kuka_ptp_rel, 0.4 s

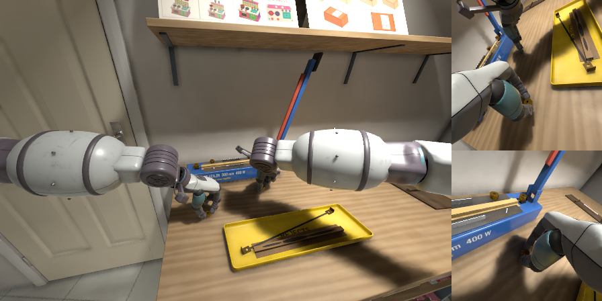R joints 132 28 -102 104 56 -85 117, 811 -9 21, 9 15 -99, 83 -55 -1, 5, tips 22 40 153, 24 75 155, 9 54 86. L joints -39 114 69 132 67 -51 41, 620 175 23, -2 0 -100, -83 55 1, 4, tips 21 -41 153, 24 -76 155, 9 -54 85. Torso joints 284. Base. Head 14 26. Camera 266 22 444, 87 22 -44, 24 -97 0

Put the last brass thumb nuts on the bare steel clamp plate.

R: PTP_REL {A1 0.19, A2 0.04, A3 0.34, A4 -0.10, A5 0.32, A6 -0.22, A7 -0.37}
R: GRIP(0.0)
R: SET_thumb({thumb_x -0.5, thumb_y -8.1, thumb_z 2.3})
R: SET_index({index_x -1.5, index_y 8.5, index_z 3.5})
R: SET_middle({middle_x 0.0, middle_y 0.1, middle_z -3.9})
L: PTP_REL {A1 0.54, A2 0.01, A3 0.11, A4 -0.04, A5 0.79, A6 -0.26, A7 -0.30}
L: GRIP(0.0)
L: SET_middle({middle_x 0.0, middle_y -0.1, middle_z -3.3})
